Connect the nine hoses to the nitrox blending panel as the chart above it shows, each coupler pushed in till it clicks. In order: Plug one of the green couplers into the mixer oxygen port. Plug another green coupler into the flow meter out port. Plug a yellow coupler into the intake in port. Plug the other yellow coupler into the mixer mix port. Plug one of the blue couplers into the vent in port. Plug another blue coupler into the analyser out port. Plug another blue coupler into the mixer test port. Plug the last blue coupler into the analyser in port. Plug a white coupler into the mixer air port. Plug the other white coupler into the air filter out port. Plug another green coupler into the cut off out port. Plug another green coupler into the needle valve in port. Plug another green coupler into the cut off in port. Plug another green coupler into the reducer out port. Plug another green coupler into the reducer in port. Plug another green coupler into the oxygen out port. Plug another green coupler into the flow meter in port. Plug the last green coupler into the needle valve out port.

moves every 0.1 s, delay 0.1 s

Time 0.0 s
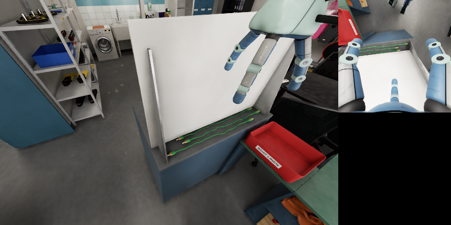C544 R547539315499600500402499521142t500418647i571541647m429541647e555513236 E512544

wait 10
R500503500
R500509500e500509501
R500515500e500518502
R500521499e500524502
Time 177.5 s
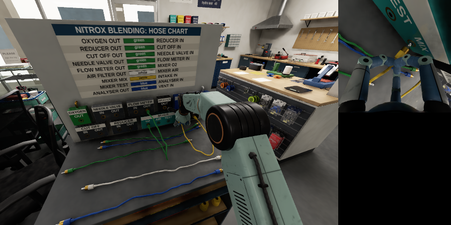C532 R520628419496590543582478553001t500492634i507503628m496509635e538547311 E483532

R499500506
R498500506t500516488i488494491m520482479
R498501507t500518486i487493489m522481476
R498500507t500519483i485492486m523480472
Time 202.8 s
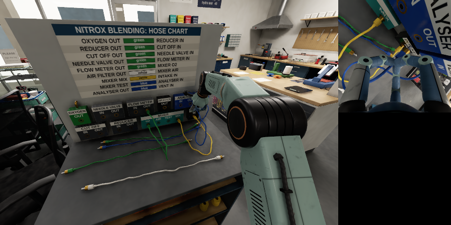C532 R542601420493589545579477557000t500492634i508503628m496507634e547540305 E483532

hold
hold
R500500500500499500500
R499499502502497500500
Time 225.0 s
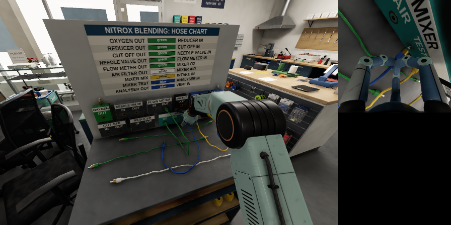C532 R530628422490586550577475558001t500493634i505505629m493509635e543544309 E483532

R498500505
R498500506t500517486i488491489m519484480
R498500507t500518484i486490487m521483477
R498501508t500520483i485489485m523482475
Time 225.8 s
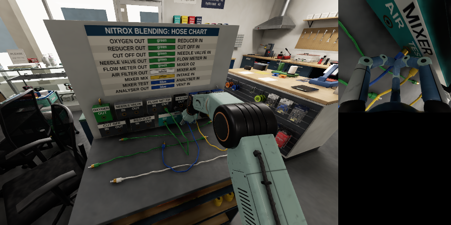C532 R529628425490586550578475558001t500493634i504505629m492509635e542548312 E483532

R497500508
hold
hold
R498500504500500500500t500518484i487491487m522484476
R499500500t500504492i499497496m509491488
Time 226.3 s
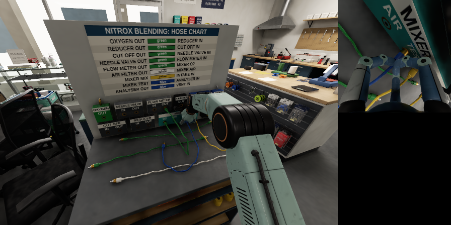C532 R529628426490586550577475558001t500493634i504504628m492509635e542548313 E483532

R500500499t500488497i513505502m492501496
R500500498t500483500i518509504m486505498
R501500496t500483502i517509505m484506500
R501500495t500491501i512507504m490504502
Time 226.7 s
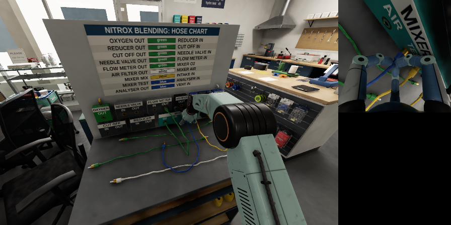C532 R529628425490586550577475558024t500479632i516510630m484511631e543547311 E483532

R502499494i505503502m496501501
R502497493i501500501
R503492492i499499500
R503488491m501500500
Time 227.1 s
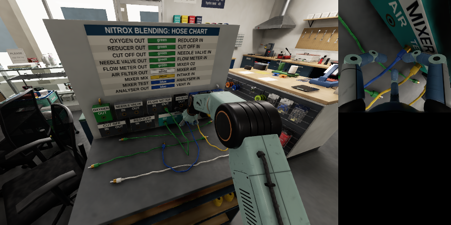C532 R530627423490586550577475558038t500474633i524514633m477513633e543545309 E483532

R504483489t500501500
R504481486
R504479486
R503478486
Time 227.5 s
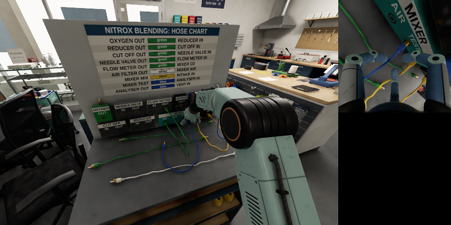C532 R532620417490586550578475558036t500474633i523513633m478513632e544538302 E483532

R502475481
R500474471500501500500
R496483460500503500500
R491494453500504500500
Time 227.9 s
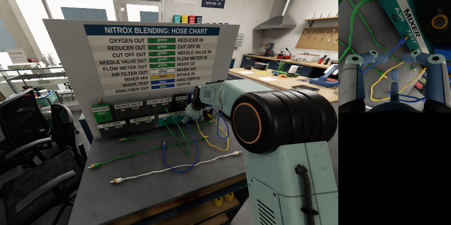C532 R532609407491586551578475557036t500475633i523513633m478513632e544529290 E483532

R482501453500505500500
R472504457500505500500
R464504463500506500500
R459504468500506500500
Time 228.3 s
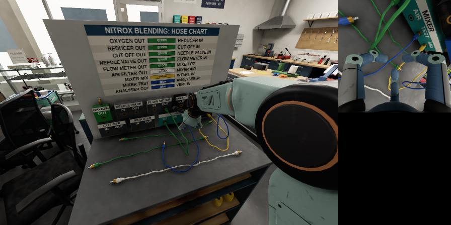C532 R523610387495585552582474551036t500475633i523513633m478513632e543522275 E483532

R456503471500506500500
R454503474500507500500
R453506476500507500500
R456513478500506500500
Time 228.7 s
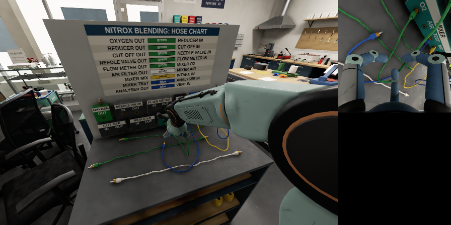C532 R506611376499585553586474544036t500475633i523513633m478513632e541522272 E483532

R469527486500505501500
R483539496500504501500
R494540507
R499533513500501500500
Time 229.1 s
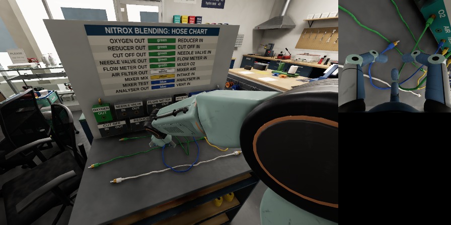C532 R493622370503585553589474537036t500475633i523513633m478513632e535524277 E483532

R501523513
R501516509
R500508505
hold
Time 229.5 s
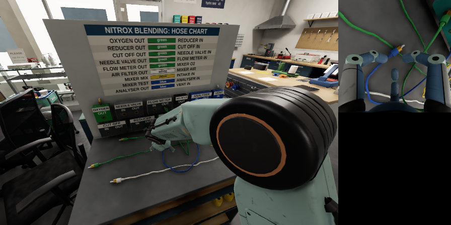C532 R493633375504585552589474536036t500475633i523513633m478513632e531529284 E483532

hold
hold
R499506502
R498513505501501500500
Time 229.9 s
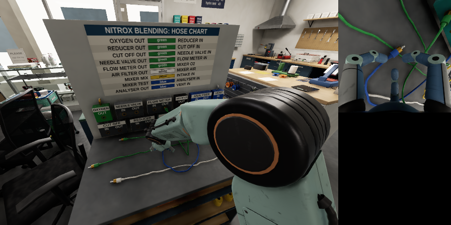C532 R492634375504585552589474536036t500475633i523513633m478513632e530530285 E483532

R498516506
R499516504
R500513502
R500510501
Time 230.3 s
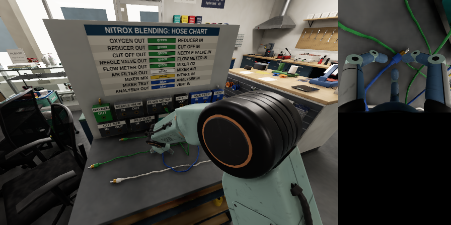C532 R492641377504585553590473535036t500475633i523513633m478513632e527532289 E483532

hold
hold
hold
R500503500t500504500i496498500m504497500
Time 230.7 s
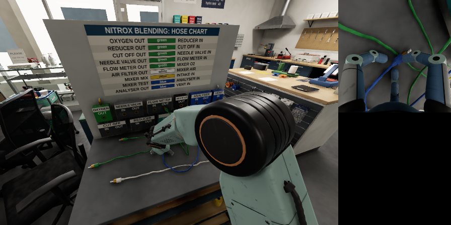C532 R492642377504585553590473535036t500475633i523513632m478513632e527533290 E483532

R500504500i499500500
R501504500t500504500i500500501m504497500
Rt500503500i500500501m504498500
R500504501t500503500i501500501m504498500
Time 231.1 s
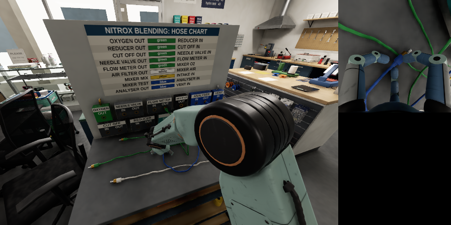C532 R492642377504584554590473535030t500479633i524514632m483510633e527533290 E483532

Rt500503500m504498500
Rt500503500i500500501m504497500
R501503500t500503500i500500501m504497500
Rt500503500m504497500
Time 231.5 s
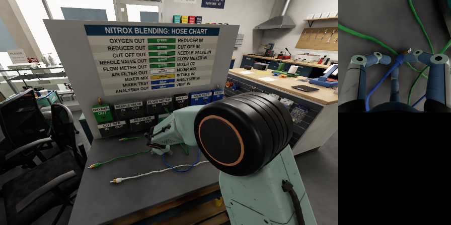C532 R492643378504584554590473535026t500483633i527515633m487507633e527533290 E483532

Rt500503500m505498500
Rt500503500i499500500m505498500
Rt500503500i501500500m505498500
Rt500504500m505497500
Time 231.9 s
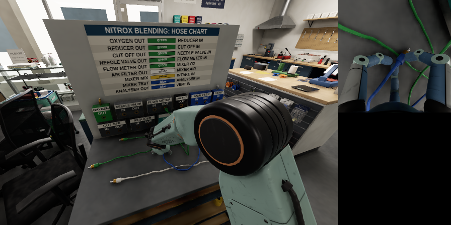C532 R492643378504584553590473535020t500487632i528516633m493504633e527533290 E483532

hold
Rt500504500i499500500
Rt500504500
Rt500504500
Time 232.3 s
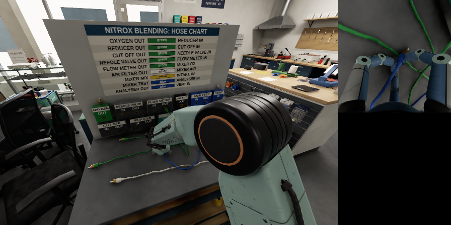C532 R492643377504585553590473535016t500491633i529516633m495503634e527533290 E483532

Rt500505500
Rt500501498i496498499m504497497
hold
R500501500t500497498i495498499m500498497
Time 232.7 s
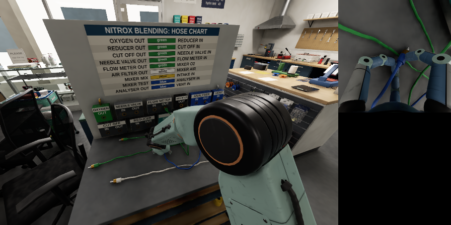C532 R492643377504585553590473535016t500492633i529516633m496504634e527533290 E483532

Rt500490500i494497499m490504499
Rt500485501i493497500m483509500
Rt500486501m484509501
Rt500489500i493497499m490506500
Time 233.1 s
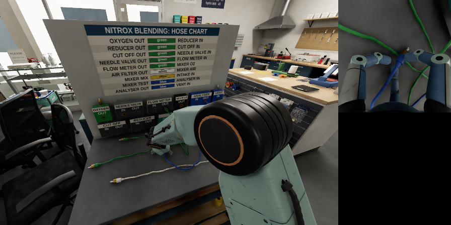C532 R492642378504584553590473535033t500479633i527515633m482510633e527533290 E483532

Rt500492500i493497499
Ri493497499m498501500
Rt500496501i493497499
hold
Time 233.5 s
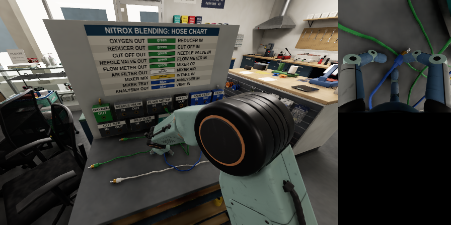C532 R492642378504584554590473535037t500472632i523513632m478513633e527533290 E483532

Rt500499501
Ri497498501
R500504500t500500501i499499502
R500502501i500499503
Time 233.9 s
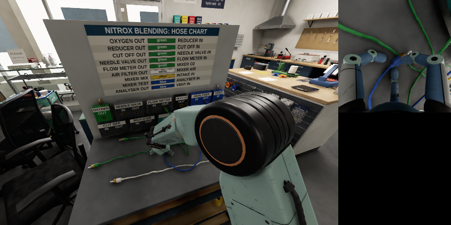C532 R492642378504584554590474535035t500472632i519512630m478513633e527533290 E483532

R500499501t500501501i501500504
R500493500i502500504
R500487498t500502500i502500503
R499485491i502500500
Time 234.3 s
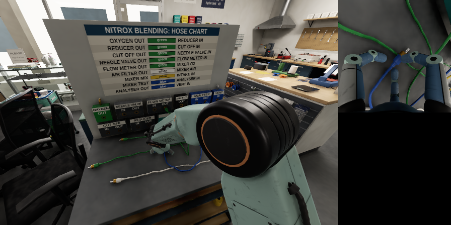C532 R492640377504585553590473535035t500473633i520512634m478513633e528532289 E483532

R499486484t500501499i502501499
R499489486
R499492492
R499496497
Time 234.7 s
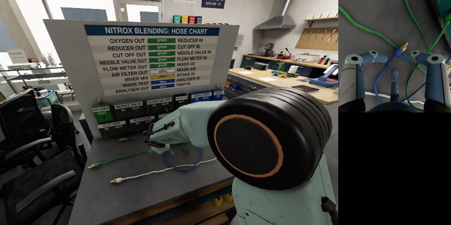C532 R492634372504585553590473535035t500474633i522513633m478513633e530528283 E483532

hold
hold
R502501504500497500500
R503503509500493500500
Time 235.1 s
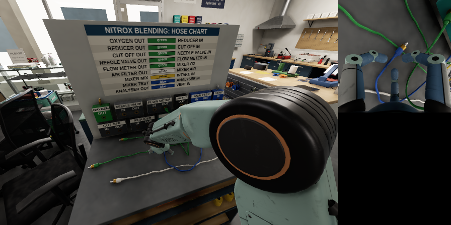C532 R492634372503585553589473537036t500474632i523513633m478513633e531528283 E483532

R504505510500491500500
R503508509500490500500
R502512508499492500500
R501515507499496500500
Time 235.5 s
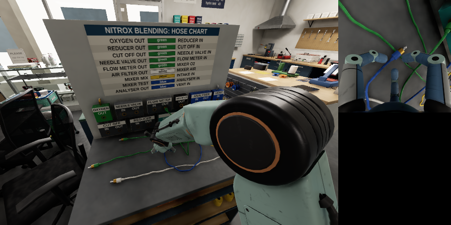C532 R493636376497585553584473547036t500474632i523513633m478513633e531529285 E483532

R500513505500498500500
R500511502
hold
R500502500
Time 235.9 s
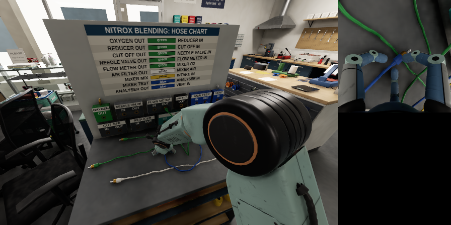C532 R493642377496585553583474550036t500474632i523513633m478513633e530531289 E483532

Ri499500500
hold
Rt500505500i499500500m504497500
R500503500
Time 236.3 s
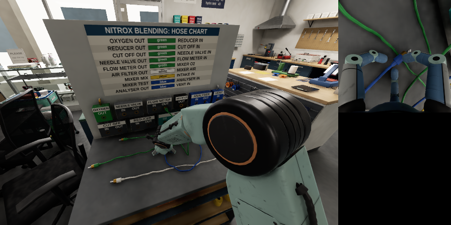C532 R493642377495585553583474550035t500475632i523513633m479512633e530531289 E483532

R500504500t500504500m504498500
Rt500503500m505498500
Rt500503500i500500501m505498500
R500504500t500503500m504497500
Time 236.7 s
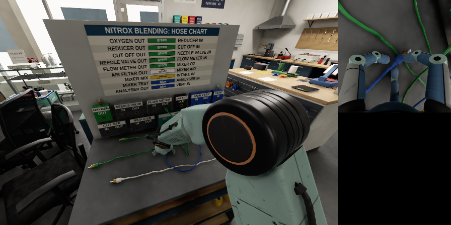C532 R493642378495585553583474550029t500480632i524514632m484510633e530532289 E483532

Rt500503500m504497500
Rt500503500i500499500m504497500
Rt500503500i499500500m505498500
Rt500503500i499500500m505498500
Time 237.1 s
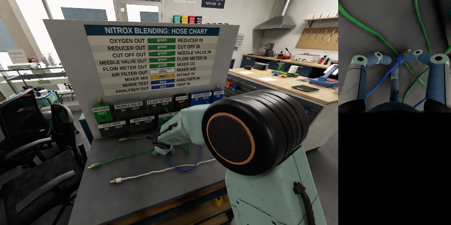C532 R493642378495585553583473550023t500484633i527515633m489506633e530532289 E483532

Rt500503500i499500500m505497500
Rt500503500i499500500m505497500
Rt500504500i499500500m505497499
Rt500504500i500500499m503498499
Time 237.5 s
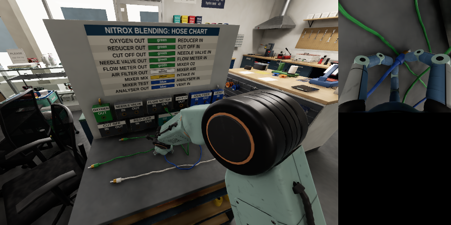C532 R493643378495585553583474550018t500488633i528516633m494503633e530532289 E483532

Rt500504500
Rt500504500i499500500
Rt500505500
Rt500501499i498499500m502498499
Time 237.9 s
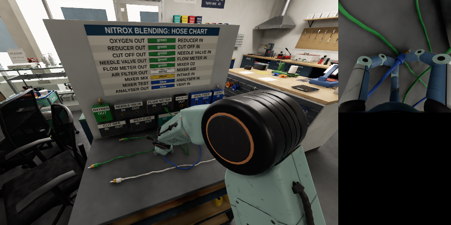C532 R493643377495585553583474550016t500492633i529517632m495504633e530532289 E483532

Rt500501498i496497499m503497497
hold
Rm503497497
hold
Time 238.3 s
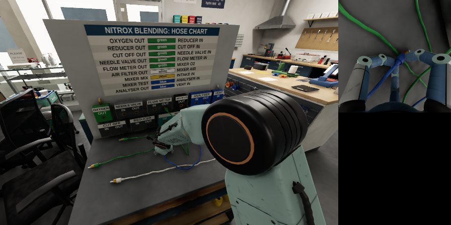C532 R493643377495585553583474550015t500491633i529516633m496504633e530532289 E483532

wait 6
Rt500500499m501498498
Rt500494499i495498499m494502499
Rt500486500i494497500m486507500
Rt500484501i494497500m483509500
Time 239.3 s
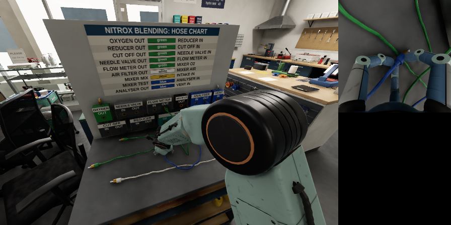C532 R493643378495585553583474550023t500485632i528516632m490506632e530532289 E483532

Rt500489501i494497500
Rt500495500i494497500
Rt500497501i494497500
Ri494497500
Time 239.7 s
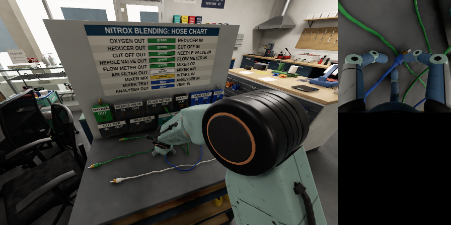C532 R493642378495585553583474550037t500475632i524514632m478512632e530532289 E483532

Ri494497500
Ri495497500
Rt500499500
hold
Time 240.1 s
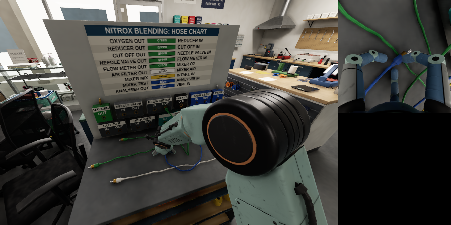C532 R493642378495585553583473550035t500474633i521513631m478513632e530532289 E483532

R500504500
R500503500
R500502500i499498502
R500501501t500501499
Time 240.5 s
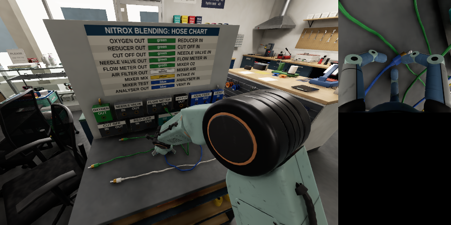C532 R493642377495585553583473550035t500473633i520512631m478513632e530531289 E483532

R500499501i500499502
R500498500t500501500i500499502
R500498500i500500501
hold
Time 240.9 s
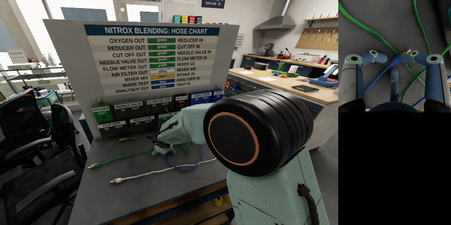C532 R493641377496585553583474550034t500474633i521511634m478513632e530531288 E483532

Ri501501500
Ri501501499
hold
Ri501501499
hold
Rt500505500i496498500m504498500
R501501500
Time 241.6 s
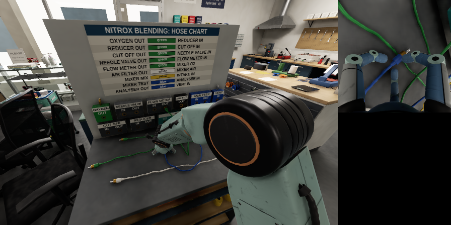C532 R493641377496585553583474550035t500474633i522513632m478513632e530531288 E483532

R502502499t500505500m504498500
Rt500503500i496497500m504498500
R500501500t500503500i496497500m504498500
Rt500503500i496498500m504498500
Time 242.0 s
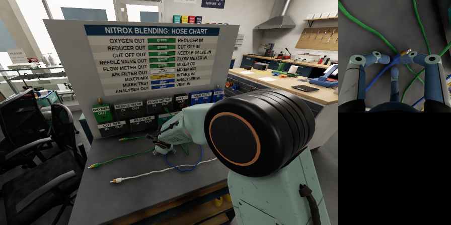C532 R493641377495585553583474550024t500480633i518510633m483510632e530531288 E483532

Rt500504500i495498500m504498500
Rt500504500m504498500
Rt500504500i496498500m504497500
Rt500504500i496498501m504497500
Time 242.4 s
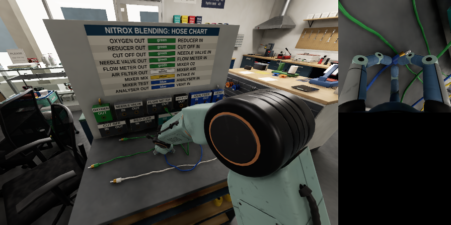C532 R493641377495585553583474550013t500486633i513507632m488507633e530531288 E483532

Rt500504500i497498501m499500500
Rt500502500i497498501m499501500
Rt500499500i496498501
Ri497498501
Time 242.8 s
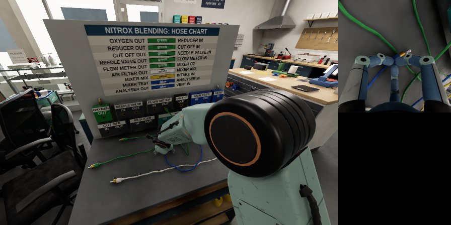C532 R493641377495585553583474550009t500488633i509506632m488507633e530531288 E483532

Ri497498501
Ri497498501
hold
Rt500501499i499499501m501499499
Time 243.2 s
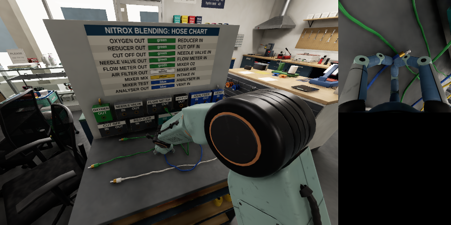C532 R493641377495585553583474550007t500487633i506503631m487507633e530531288 E483532

Rt500507496i494497496m509495494
R500503500500500500500t500514491i487492488m517490486
Rt500515489i484490484m519489483
Rt500512492i485490486m516491487
